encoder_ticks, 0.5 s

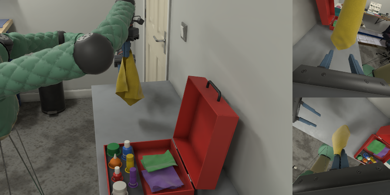R joints 113 29 -92 106 -68 93 -148, 680 12 351, 0 0 -100, 71 -70 0, 2. L joints 65 63 -65 114 128 -53 -55, 699 182 182, 1 -88 -47, -100 -1 0, 49. Torso joints 603. Base. Camera 532 -1376 831, 15 88 -45, 99 -17 1
3337,2374,998,3250,1270,3103,363,2,2790,2762,1312,3343,3500,1443,1417,49,603,0,0,2048

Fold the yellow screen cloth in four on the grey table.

3336,2374,998,3250,1270,3103,364,0,2790,2762,1311,3344,3500,1443,1417,49,603,0,0,2048
